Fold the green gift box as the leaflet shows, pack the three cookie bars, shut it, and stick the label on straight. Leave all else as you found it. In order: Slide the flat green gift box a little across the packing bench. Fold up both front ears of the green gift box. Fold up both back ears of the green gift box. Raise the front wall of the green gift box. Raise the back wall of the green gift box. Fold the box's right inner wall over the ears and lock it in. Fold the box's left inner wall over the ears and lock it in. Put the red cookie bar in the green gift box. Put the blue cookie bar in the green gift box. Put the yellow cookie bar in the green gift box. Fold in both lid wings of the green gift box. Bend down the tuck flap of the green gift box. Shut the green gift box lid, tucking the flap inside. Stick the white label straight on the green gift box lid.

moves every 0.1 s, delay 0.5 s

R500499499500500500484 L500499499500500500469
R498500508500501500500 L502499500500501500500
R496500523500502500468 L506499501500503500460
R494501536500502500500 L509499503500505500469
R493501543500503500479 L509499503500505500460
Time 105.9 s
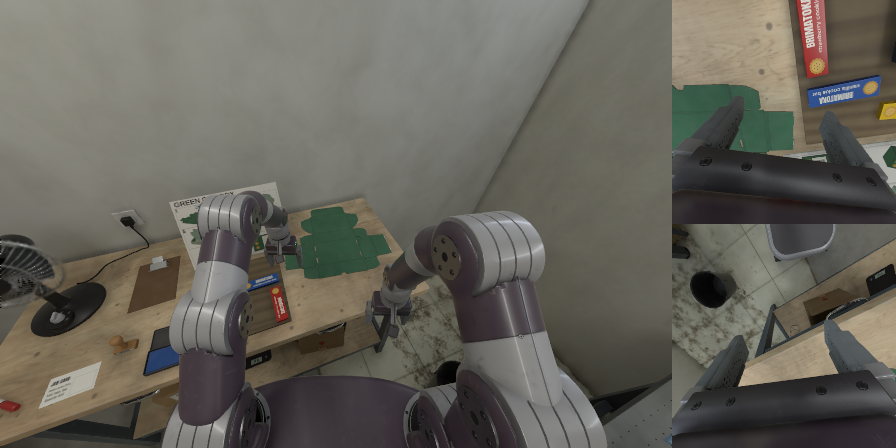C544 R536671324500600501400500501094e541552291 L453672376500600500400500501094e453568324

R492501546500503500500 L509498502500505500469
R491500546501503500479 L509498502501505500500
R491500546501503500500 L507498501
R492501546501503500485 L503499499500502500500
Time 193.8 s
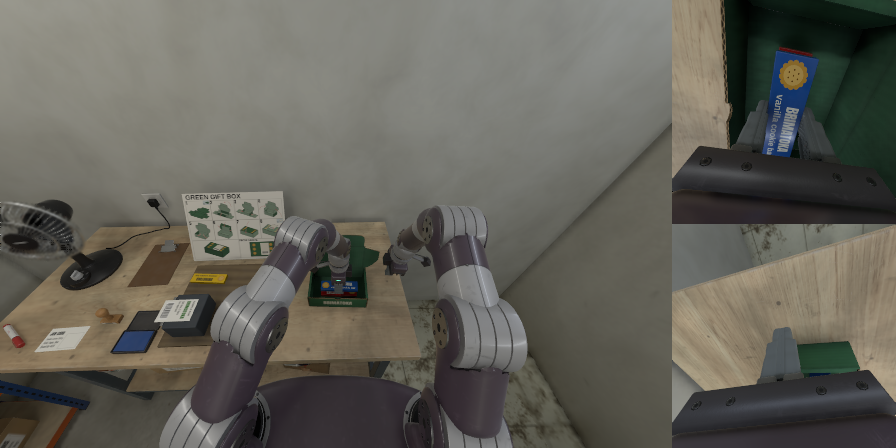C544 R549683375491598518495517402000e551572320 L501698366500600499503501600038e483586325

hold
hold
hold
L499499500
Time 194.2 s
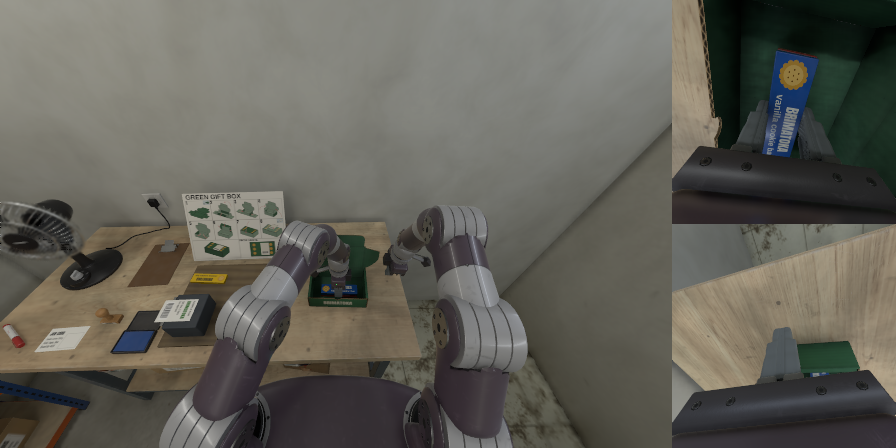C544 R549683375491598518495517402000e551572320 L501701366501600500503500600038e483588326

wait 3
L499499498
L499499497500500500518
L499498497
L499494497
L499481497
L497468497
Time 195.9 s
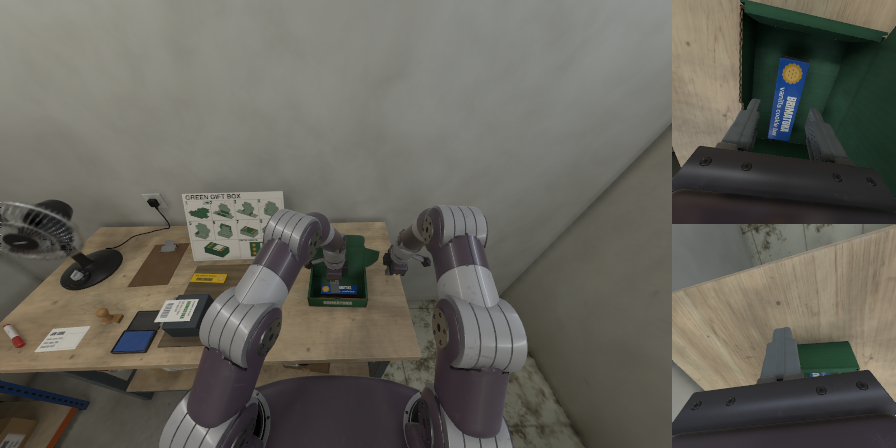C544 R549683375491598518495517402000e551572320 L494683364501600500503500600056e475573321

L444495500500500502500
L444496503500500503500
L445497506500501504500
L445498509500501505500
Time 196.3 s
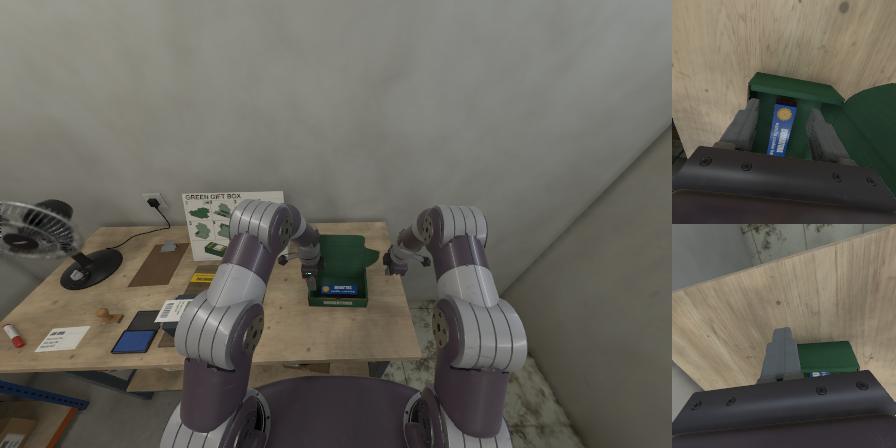C544 R549683375491598518495517402000e552572320 L472681364502600500503500600059e462568320

L445498510500500505500
L446498510500500505500
L446498510501501505500
L445499510501501505500
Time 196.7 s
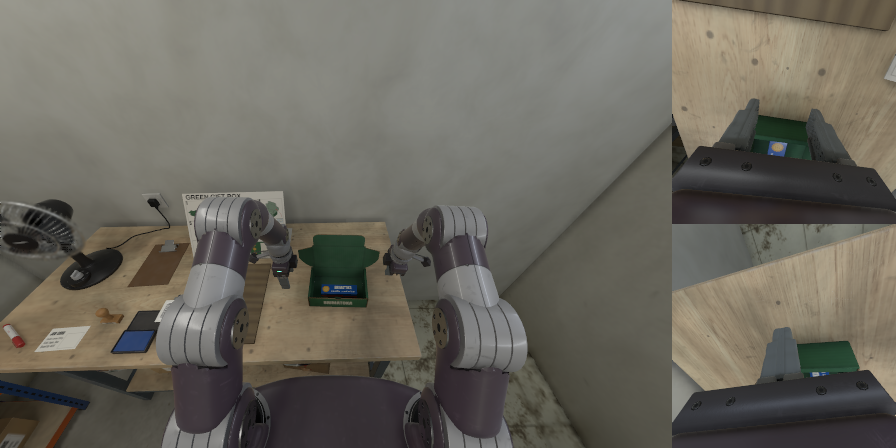C544 R549683375491598518495517402000e552572320 L449679365500600500503500600059e450567321

L445499510501500505500
L446498509500500505500
L446498510500501505500
L446498510501501505500
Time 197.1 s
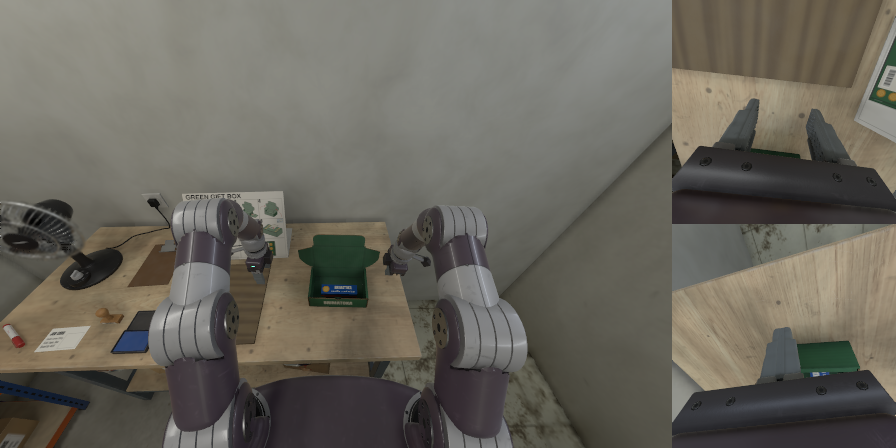C544 R549683375491598518495517402000e552572320 L426678369494600500504501600059e439570322

L446498510501500505500
L447498509501500504500
L450499508501501504500
L457499507501501504500
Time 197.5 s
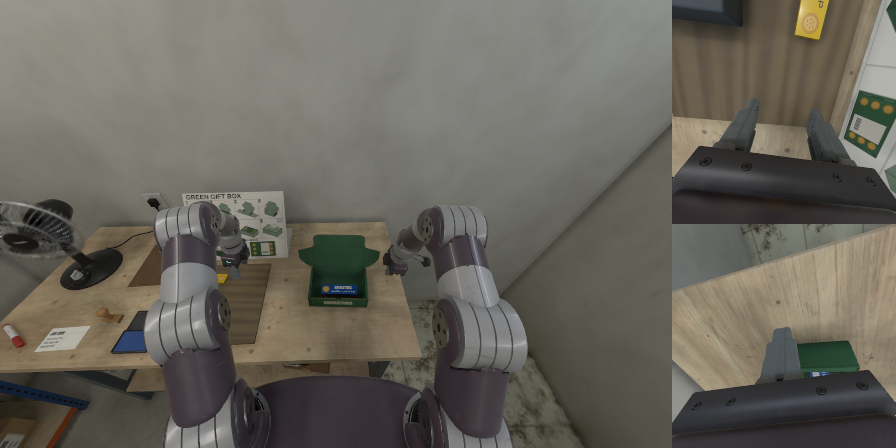C544 R550683375491598518495517402000e552572320 L404678373488599500505501600059e428576324

L474499504
hold
hold
L501498499500500501500
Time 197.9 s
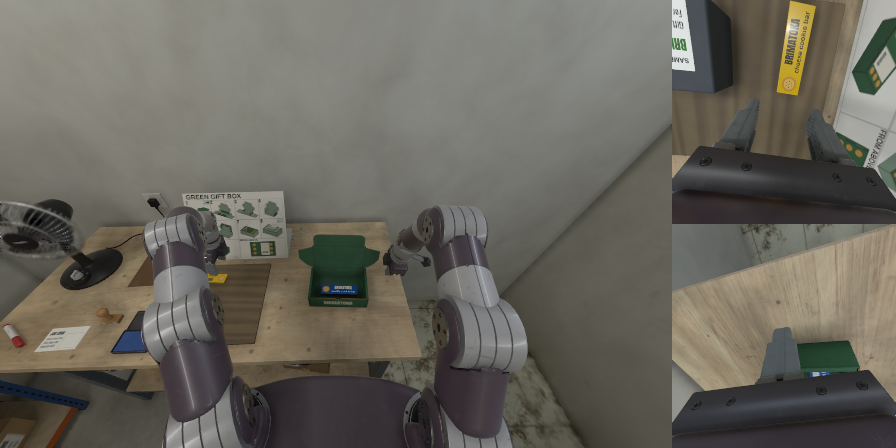C544 R550683375491598518495518402000e552572320 L381677378483599501506500600059e418586325

hold
hold
hold
hold
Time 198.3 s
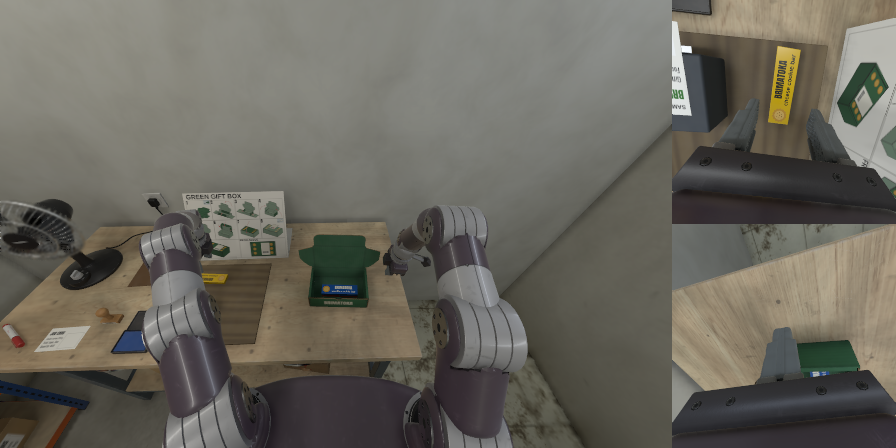C544 R550683375491598518495517402000e552572320 L372678379481598501506500600059e416590325

L502498499
L503498499
hold
hold
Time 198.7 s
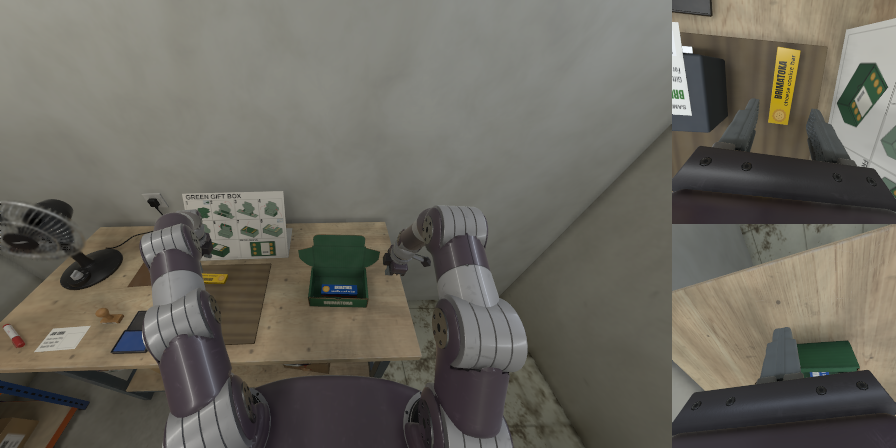C544 R550683375491598518495517402000e552572320 L372677379480598501506500600059e416590325

hold
L497516498500498500500
L493534497500497500500
L491546497
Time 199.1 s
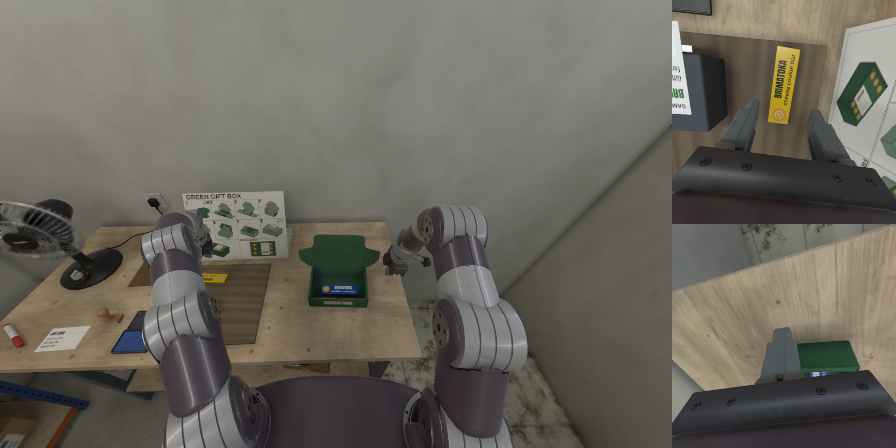C544 R550683375491598518495517402000e552572320 L373677379480598501506500600059e416589325

L491547498501498501497
L493539498
L495527499
L498513499
L500504499
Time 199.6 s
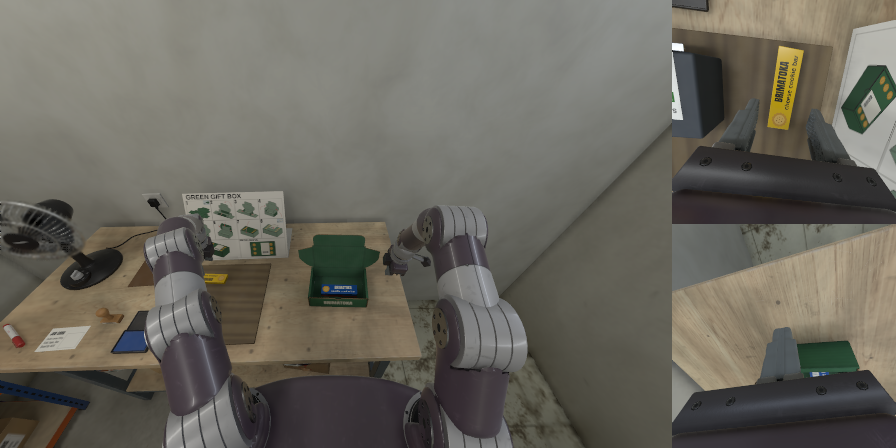C544 R550683375491598518495517402000e552572320 L370687379480598500504501600059e413599327

hold
L501498498500500500497
hold
hold
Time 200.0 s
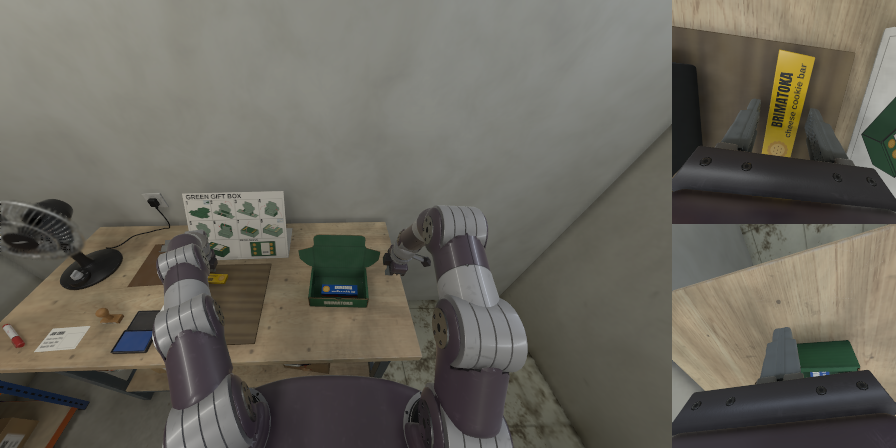C544 R550683375491598518495517402000e552572320 L368702379480598500502500600056e412611327

L501499499500500500497
hold
L501499499500500500497
hold
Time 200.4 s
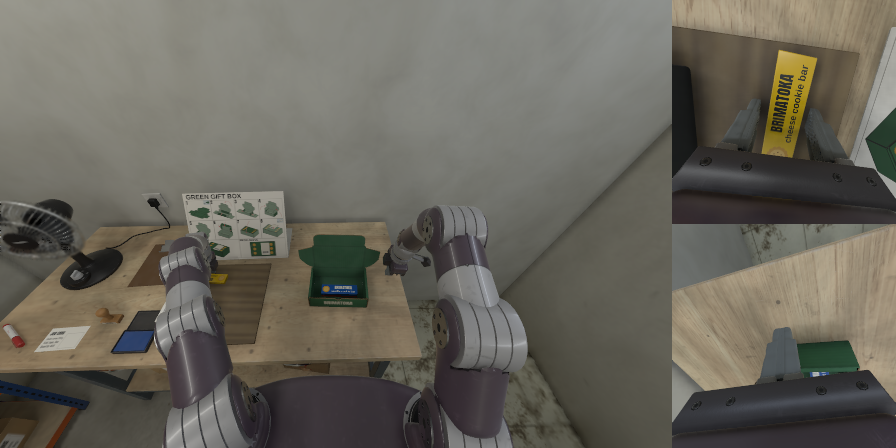C544 R550683375491598518495517402000e552572320 L367702379480598500502500600053e411611327

L501498499500500500497
hold
L501498499500500500497
hold
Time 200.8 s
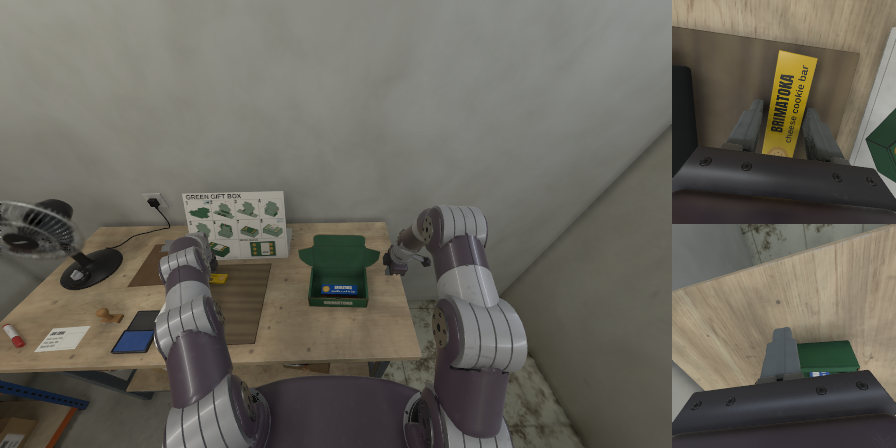C544 R550683375491598518495517402000e552572320 L367702379480598500502500600047e411611328

L501499498500500500497
hold
L501499498500500500497
hold
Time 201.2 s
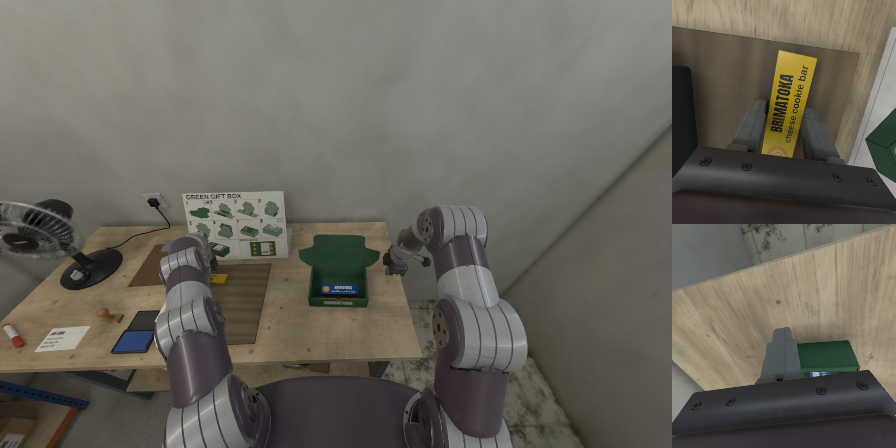C544 R550683375491598518495517402000e552572320 L367702379480598500502500600041e411611328

L501499499500500500497
hold
L501499499500500500497
hold
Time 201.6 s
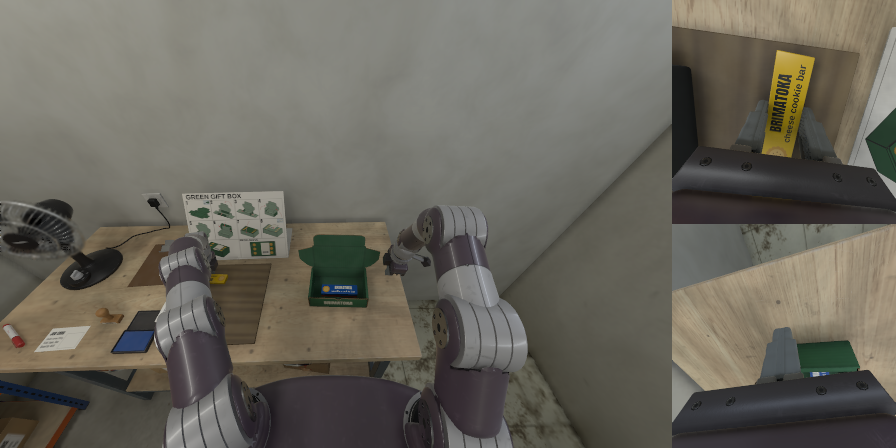C544 R550683375491598518495517402000e552572320 L367702379480598500502501600039e411611328

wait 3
L504483498
L510468497
L526468496
L543478493
L552485492
L554489492500500500500
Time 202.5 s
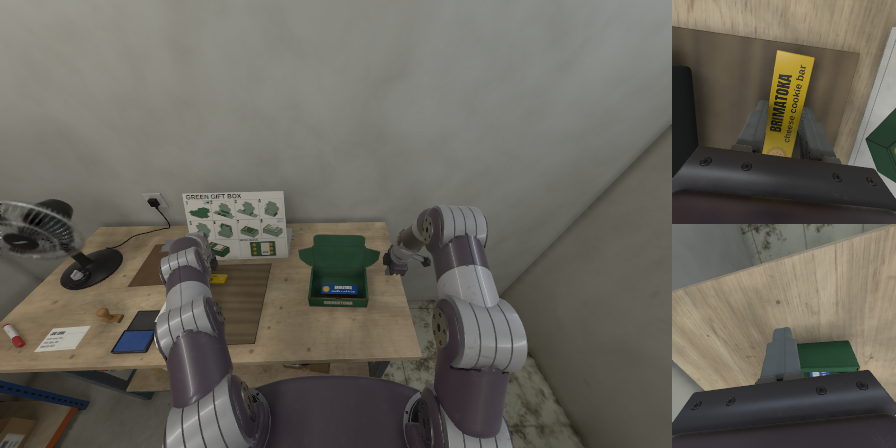C544 R550683375491598518495517402000e552572320 L368698379480598500502500600038e412609327

L553491492
L553491492
L553491492
L554491492
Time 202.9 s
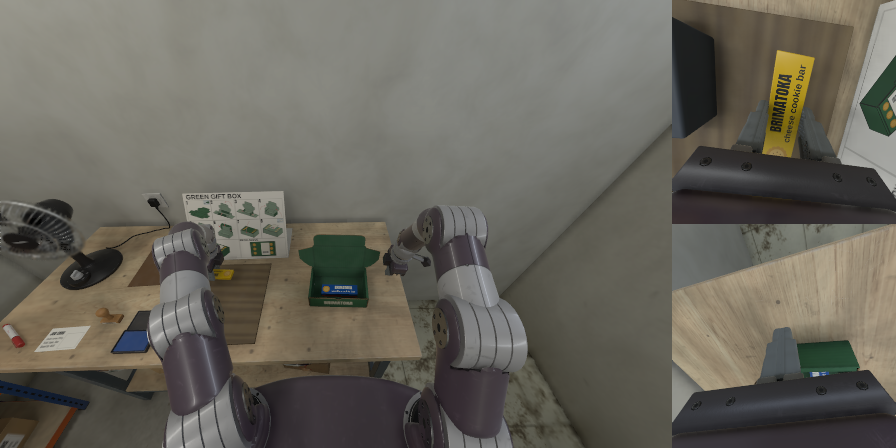C544 R550683375491598518495517402000e552572320 L385690377479598500502500600038e420592327

L554491492
Re500501500 L553491492e530484500
L553491492
L553491492
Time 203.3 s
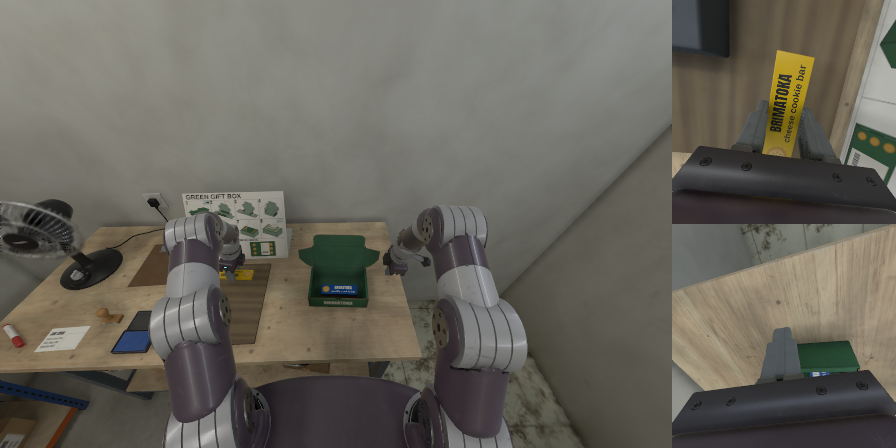C544 R550683375491598518495517402000e552572320 L407687374479598501502500600038e432581326

L553492491
L553492491
L553493491
L553495490
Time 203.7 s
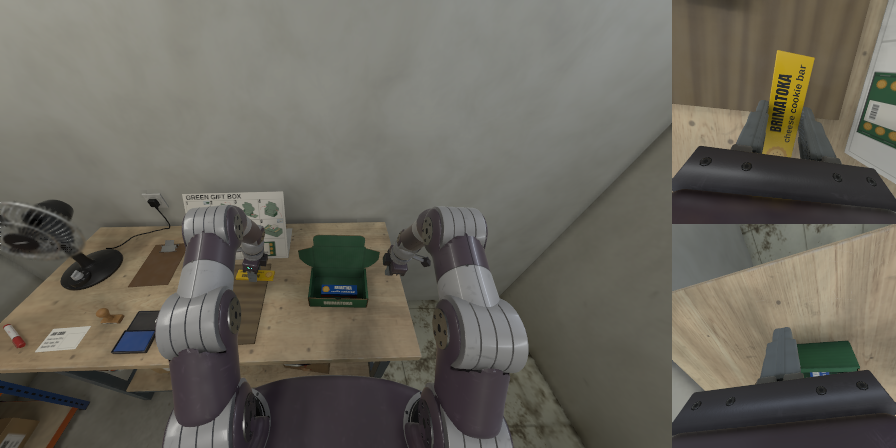C544 R549683375491598518495518402000e552573320 L426684371479598501502500600038e445575325

L553496491
L554497492
L554499494
L554500496
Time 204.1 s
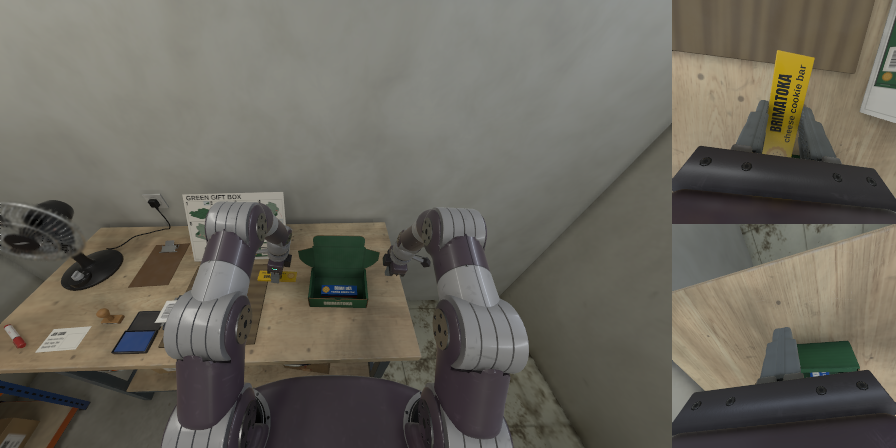C544 R549684375491598518495517402000e552573320 L448681368479598501502500600038e458571323

L553501498
L553502499
L552506499
L548511499
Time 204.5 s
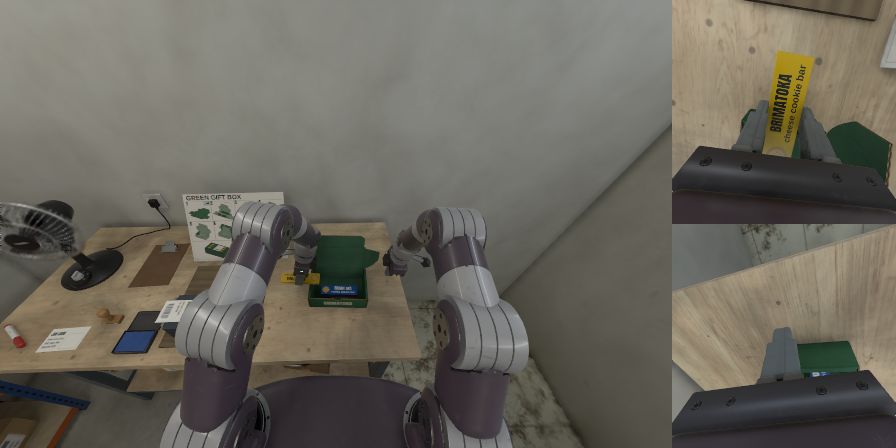C544 R549684375491598518495517402000e552573320 L471681366479598500502500600038e471572321

L532525500
L514535501
L503533500
L500524500
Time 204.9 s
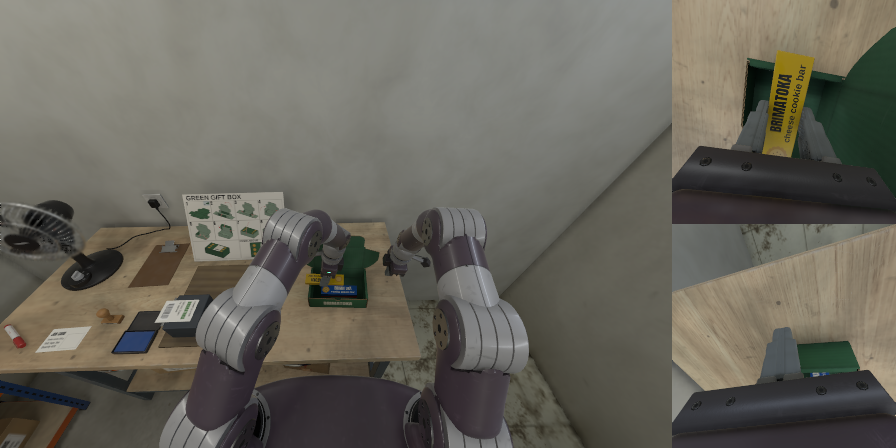C544 R549684375491598518495517402000e551573320 L493682365479598500502500600038e483577320

L500512499
hold
hold
L499499499
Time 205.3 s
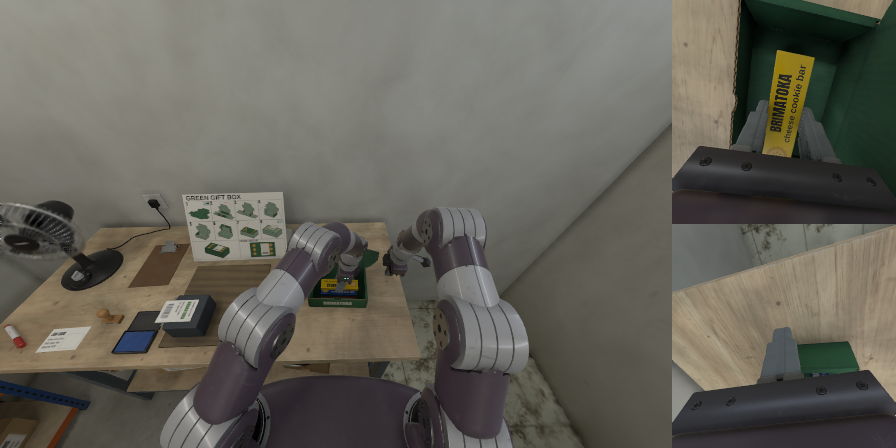C544 R549684375491598518495517402000e551573320 L501694366479598500502501600038e489588322

hold
hold
L498499500
hold
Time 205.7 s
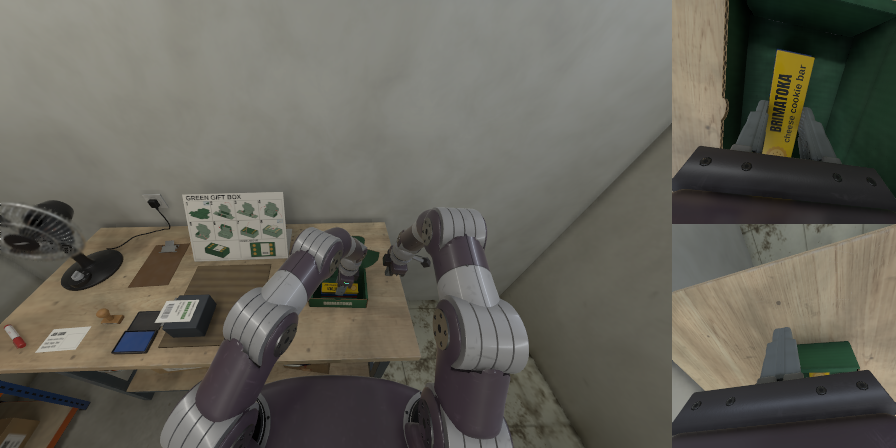C544 R549684375491598518495517402000e551573320 L501697366479598500502500600038e490591323

L498500499
hold
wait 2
L499498498
L499498498500501500517
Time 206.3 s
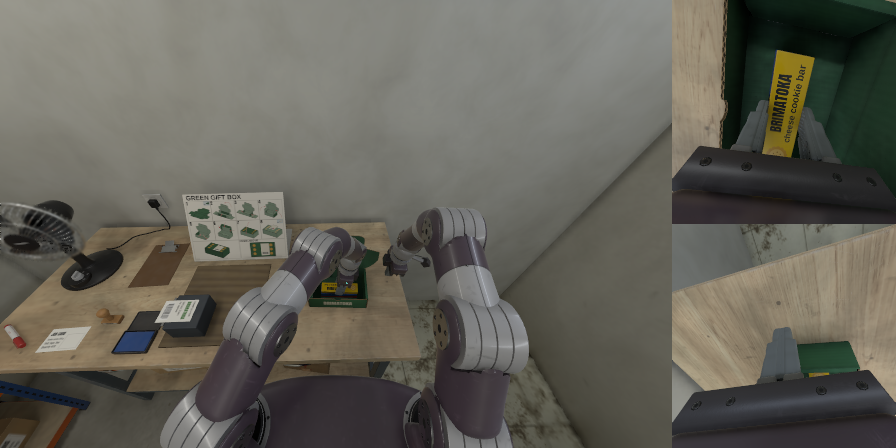C544 R549684375491598518495517402000e551573320 L501698366479598500502500600038e489591323

L499498497
L498495497500500500512
L498481497
L495468496500500499500
L480468496501500497497
